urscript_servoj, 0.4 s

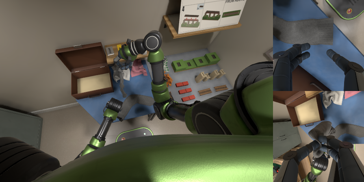R joints -8 15 130 58 -101 141, 484 -23 425, 15 37 -92, -13 -91 -39, 0, tips 0 -6 142, 12 7 144, -12 6 144. L joints -35 -16 108 -16 -113 -20, 330 87 69, 26 -14 -95, -55 79 -27, 38, tips 0 28 145, 12 -27 146, -12 -27 146. Torso joints 756. Base. Camera 91 -14 939, 40 -10 -91, -24 -97 0
servoj([-0.1374, 0.2611, 2.2615, 1.0166, -1.7558, 2.4556]) # right
rq_move(255) # right
set_thumb([0.000, -0.006, 0.142]) # right
set_index([0.012, 0.007, 0.144]) # right
set_middle([-0.012, 0.006, 0.144]) # right
servoj([-0.6092, -0.2736, 1.8808, -0.2713, -1.9679, -0.3471]) # left
rq_move(178) # left
set_thumb([0.000, 0.028, 0.145]) # left
set_index([0.012, -0.027, 0.146]) # left
set_middle([-0.012, -0.027, 0.146]) # left
set_torso([0.756])
set_base([0.000, 0.000, 0.0000])

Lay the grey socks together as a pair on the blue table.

servoj([-0.1370, 0.2601, 2.2626, 1.0171, -1.7551, 2.4558]) # right
set_thumb([0.000, 0.013, 0.131]) # right
set_index([0.012, -0.008, 0.137]) # right
set_middle([-0.012, -0.009, 0.136]) # right
servoj([-0.6511, -0.1783, 1.6706, -0.1574, -1.9800, -0.1614]) # left
rq_move(174) # left
set_thumb([0.000, 0.029, 0.146]) # left
set_index([0.012, -0.028, 0.146]) # left
set_middle([-0.012, -0.028, 0.146]) # left
